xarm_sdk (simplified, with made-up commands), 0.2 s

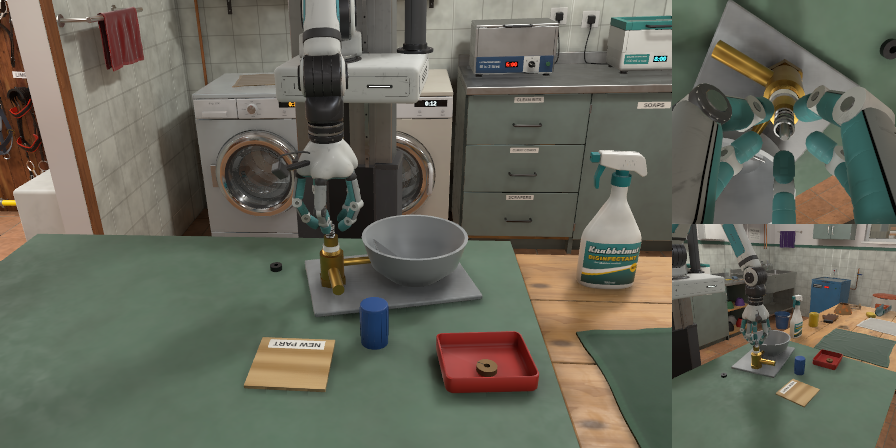R 518 97 140, 0 0 -100, -100 3 0, 36, tips 0 -26 146, 25 -8 146, 15 21 146, -16 21 147, -25 -8 147. Base. Camera 1451 334 568, -89 -22 -41, -22 98 -4
arm.set_servo_cartesian([517.9, 96.5, 140.3, -180.0, 0.0, -91.7])
arm.set_gripper_position(195)
arm.move_thumb(0.0, -25.9, 146.1)
arm.move_index(24.6, -8.3, 146.5)
arm.move_middle(15.5, 20.9, 146.5)
arm.move_ring(-15.6, 21.5, 146.5)
arm.move_little(-24.7, -8.2, 146.7)
base.move(0.0, 0.0, 0.0)

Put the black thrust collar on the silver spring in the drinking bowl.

arm.set_servo_cartesian([515.8, 90.6, 171.0, -179.9, 0.0, -91.9])
arm.set_gripper_position(197)
arm.move_thumb(0.0, -26.0, 146.1)
arm.move_index(24.6, -8.2, 146.2)
arm.move_middle(15.1, 20.8, 146.2)
arm.move_ring(-15.7, 21.4, 145.9)
arm.move_little(-24.8, -7.9, 146.2)
